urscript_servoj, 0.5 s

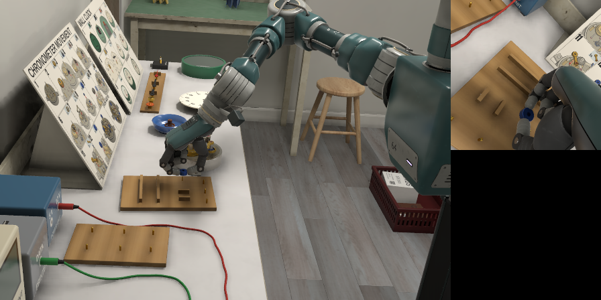R joints 107 61 -120 124 53 -56 71, 506 -171 38, -1 0 -100, 99 11 -1, 6, tips 18 32 106, 18 61 108, 7 44 67, -10 42 60, -22 40 54. Torso joints 644. Camera 600 920 623, -15 -89 -43, -99 13 8
servoj([1.8685, 1.0569, -2.0889, 2.1565, 0.9228, -0.9724, 1.2305])
rq_move(240)
set_thumb([0.018, 0.032, 0.106])
set_index([0.018, 0.061, 0.108])
set_middle([0.007, 0.044, 0.067])
set_ring([-0.010, 0.042, 0.060])
set_little([-0.022, 0.040, 0.054])
set_torso([0.644])

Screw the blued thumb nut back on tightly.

servoj([2.0009, 1.1332, -2.1331, 2.0840, 1.3283, -0.7747, 0.5678])
rq_move(248)
set_thumb([0.018, 0.033, 0.106])
set_index([0.018, 0.059, 0.107])
set_little([-0.022, 0.041, 0.055])
set_torso([0.643])
